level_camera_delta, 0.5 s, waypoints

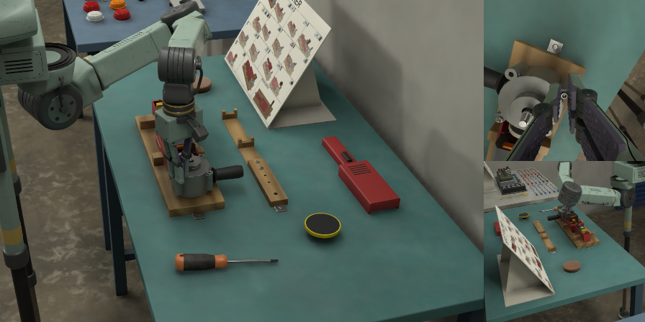R -104 872 1280, 0 100 0, -78 0 -63, 8. Base. Camera 974, 2 55 83, 100 -3 0

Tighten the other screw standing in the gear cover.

R494500500500638500492 B500500500
